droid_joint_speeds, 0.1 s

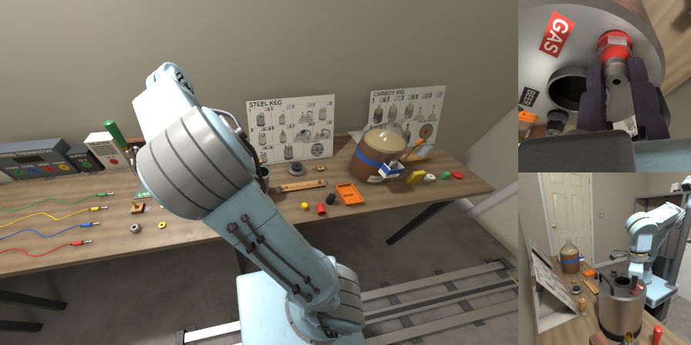R joints 111 -32 125 84 -2 94 -146, 486 288 267, 0 -1 -100, 77 64 -1, 18. Torso joints 396. Camera 18 170 634, 67 -13 -73, -19 -98 0

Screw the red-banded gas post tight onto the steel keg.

[-0.29, -0.30, -0.66, -0.01, 0.33, 0.27, 1.62, 1.00, 0.000]
